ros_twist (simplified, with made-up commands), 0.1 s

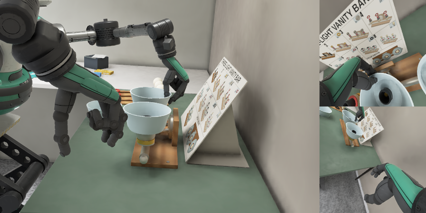R 424 -441 232, 1 -1 -100, 74 67 0, 62, tips 14 8 124, 23 85 125, 6 85 126, -10 40 66, -22 39 60. L 563 127 145, -31 -5 -95, -94 -15 31, 0, tips 16 -40 124, 24 -50 125, 7 -50 125, -10 -42 56, -22 -42 51. Base. Camera 534 -945 457, 0 95 -30, 100 2 6

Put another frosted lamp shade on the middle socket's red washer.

right_twist: {linear: {x: 0.000, y: 0.000, z: 0.000}, angular: {x: 0.00, y: 0.00, z: 0.00}}
right_gripper: {position: 0.062}
right_thumb: {thumb_x: 0.000, thumb_y: 0.000, thumb_z: 0.000}
right_index: {index_x: 0.000, index_y: 0.000, index_z: 0.000}
right_middle: {middle_x: 0.000, middle_y: 0.000, middle_z: 0.000}
right_ring: {ring_x: 0.000, ring_y: 0.000, ring_z: 0.000}
right_little: {little_x: 0.000, little_y: 0.000, little_z: 0.000}
left_twist: {linear: {x: 0.000, y: 0.000, z: 0.000}, angular: {x: 0.00, y: 0.00, z: 0.00}}
left_gripper: {position: 0.000}
left_thumb: {thumb_x: 0.000, thumb_y: 0.000, thumb_z: 0.000}
left_index: {index_x: 0.000, index_y: 0.000, index_z: 0.000}
left_middle: {middle_x: 0.000, middle_y: 0.000, middle_z: 0.000}
left_ring: {ring_x: 0.000, ring_y: 0.000, ring_z: 0.000}
left_little: {little_x: 0.000, little_y: 0.000, little_z: 0.000}
cmd_vel: {linear: {x: 0.000, y: 0.000}, angular: {z: 0.00}}
